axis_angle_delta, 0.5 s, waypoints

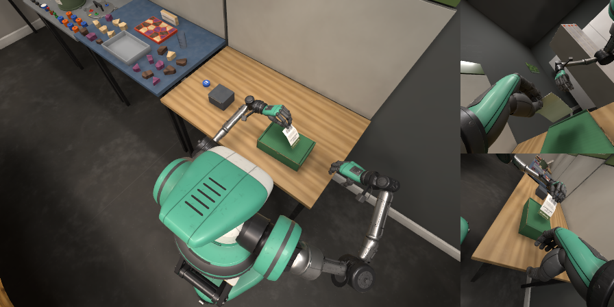R 484 -304 152, 7 13 -99, 34 93 15, 52, tips 15 14 125, 21 80 125, 4 80 125, -13 81 121, -27 83 109. L 591 2 193, -8 -87 -48, 4 48 -88, 0, tips 15 -43 123, 21 -54 125, 4 -55 125, -13 -51 121, -28 -52 109. Base. Camera -89 -154 1124, 39 29 -88, 54 -84 -4

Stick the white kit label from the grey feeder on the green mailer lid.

right position: 0.0 -0.1 0.0; rotation: 0.89 0.46 -0.03 0.1; gripper: 5.2; thumb: 0.0 0.0 0.0; index: 0.0 0.0 0.0; ring: 0.1 0.1 0.0
left position: 0.2 0.0 -0.2; rotation: 0.21 0.40 0.89 0.2; thumb: 0.2 -0.8 -0.3; index: -0.1 0.7 -0.3; middle: 0.0 0.4 -0.2; ring: 0.0 0.1 0.0; little: 0.0 0.0 0.0
base: 0.0 0.0 0.0
